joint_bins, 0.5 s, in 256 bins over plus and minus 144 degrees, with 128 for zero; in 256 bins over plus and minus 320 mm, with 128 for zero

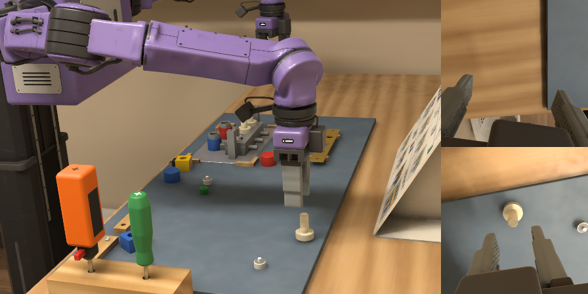R joints 102 45 63 63 -46 -92 45, 615 -379 93, 0 0 -100, -6 -100 0, 40. L joints 84 82 98 117 -53 -112 52, 430 363 137, 0 0 -100, -34 -94 0, 94. Torso joints 741. Base. Camera 807 -1419 558, -27 90 -34, 96 27 -7

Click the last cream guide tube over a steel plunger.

124 125 127 124 127 133 124 108 128 128 128 128 128 128 128 255 128 128 128 128
